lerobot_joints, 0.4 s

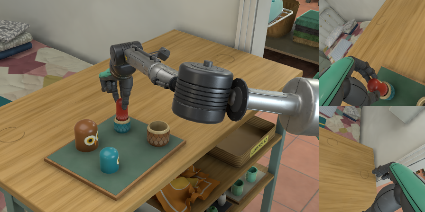R joints 115 9 -70 65 -114 96 -129, 594 15 355, 0 0 -100, 100 0 0, 96, tips 15 -12 123, 21 106 124, 4 106 125, -13 107 122, -28 104 102. L joints -31 107 26 86 107 -41 -2, 555 477 104, 0 -2 -100, -100 8 0, 23, tips 15 -28 124, 25 -66 125, 6 -67 124, -10 -43 56, -22 -41 51. Torso joints 241. Camera -470 881 753, 77 -39 -52, -44 -90 3
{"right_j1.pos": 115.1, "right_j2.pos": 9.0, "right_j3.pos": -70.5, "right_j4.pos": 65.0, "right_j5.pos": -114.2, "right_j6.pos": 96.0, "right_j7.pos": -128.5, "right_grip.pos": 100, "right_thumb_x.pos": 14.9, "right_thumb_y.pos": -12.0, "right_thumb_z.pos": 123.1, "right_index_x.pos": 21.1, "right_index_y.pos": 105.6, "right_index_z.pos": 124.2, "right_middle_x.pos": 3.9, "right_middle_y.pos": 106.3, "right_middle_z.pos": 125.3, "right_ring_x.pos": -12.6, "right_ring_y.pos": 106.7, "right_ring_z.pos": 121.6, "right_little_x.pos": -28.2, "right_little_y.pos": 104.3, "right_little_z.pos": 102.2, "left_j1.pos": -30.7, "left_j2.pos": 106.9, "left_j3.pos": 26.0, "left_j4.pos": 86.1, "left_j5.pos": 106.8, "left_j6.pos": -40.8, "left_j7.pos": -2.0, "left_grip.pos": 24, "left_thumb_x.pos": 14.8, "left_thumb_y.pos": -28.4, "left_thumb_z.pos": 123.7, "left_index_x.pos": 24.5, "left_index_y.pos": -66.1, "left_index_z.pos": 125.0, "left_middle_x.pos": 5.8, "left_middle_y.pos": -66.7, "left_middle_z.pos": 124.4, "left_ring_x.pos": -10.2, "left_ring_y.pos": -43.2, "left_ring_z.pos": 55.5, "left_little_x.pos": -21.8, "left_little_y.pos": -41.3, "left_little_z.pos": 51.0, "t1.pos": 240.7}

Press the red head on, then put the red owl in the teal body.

{"right_j1.pos": 115.1, "right_j2.pos": 9.0, "right_j3.pos": -70.5, "right_j4.pos": 65.1, "right_j5.pos": -114.2, "right_j6.pos": 96.0, "right_j7.pos": -128.5, "right_grip.pos": 100, "right_thumb_x.pos": 14.9, "right_thumb_y.pos": -12.0, "right_thumb_z.pos": 123.1, "right_index_x.pos": 21.1, "right_index_y.pos": 105.6, "right_index_z.pos": 124.2, "right_middle_x.pos": 3.9, "right_middle_y.pos": 106.3, "right_middle_z.pos": 125.3, "right_ring_x.pos": -12.6, "right_ring_y.pos": 106.7, "right_ring_z.pos": 121.6, "right_little_x.pos": -28.2, "right_little_y.pos": 104.3, "right_little_z.pos": 102.2, "left_j1.pos": -34.4, "left_j2.pos": 106.9, "left_j3.pos": 25.5, "left_j4.pos": 86.0, "left_j5.pos": 107.1, "left_j6.pos": -36.4, "left_j7.pos": -2.0, "left_grip.pos": 8, "left_thumb_x.pos": 17.8, "left_thumb_y.pos": -56.4, "left_thumb_z.pos": 112.8, "left_index_x.pos": 21.5, "left_index_y.pos": -53.1, "left_index_z.pos": 121.0, "left_middle_x.pos": 5.8, "left_middle_y.pos": -52.7, "left_middle_z.pos": 119.4, "left_ring_x.pos": -10.4, "left_ring_y.pos": -43.6, "left_ring_z.pos": 55.3, "left_little_x.pos": -21.4, "left_little_y.pos": -41.3, "left_little_z.pos": 51.0, "t1.pos": 240.7}
